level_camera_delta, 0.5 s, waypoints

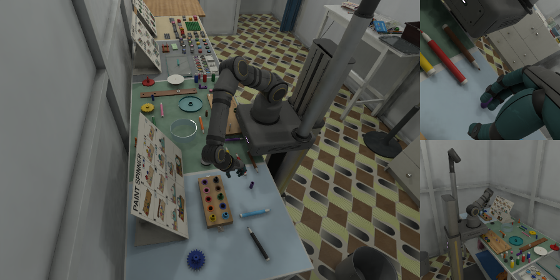R 137 769 508, 1 100 -1, 94 0 34, 28, tips 13 19 104, 20 59 105, 5 60 105. Base. Camera 858, 4 74 67, 100 -5 0

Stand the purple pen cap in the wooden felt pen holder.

R585502493501500501499t500500500i500500500m500499500 B500500500
